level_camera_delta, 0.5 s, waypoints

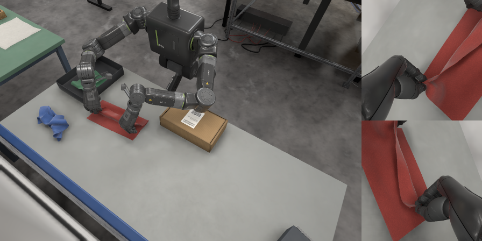R -398 998 804, -3 97 25, 14 25 -96, 0, tips 15 40 124, 21 51 126, 3 49 125, -13 47 122, -27 49 109. L -213 987 684, 19 97 17, 73 -25 63, 0, tips 14 -46 123, 23 -51 126, 3 -44 124, -13 -47 122, -28 -49 110. Base. Camera 1883, 2 80 59, 100 -3 0

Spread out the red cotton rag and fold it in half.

R499503498500500500500t504533483i498480490m501490495r500500500l500500500 L499504498500499499500t505472485i496520491m502507496r500500500l500500500 B500500500
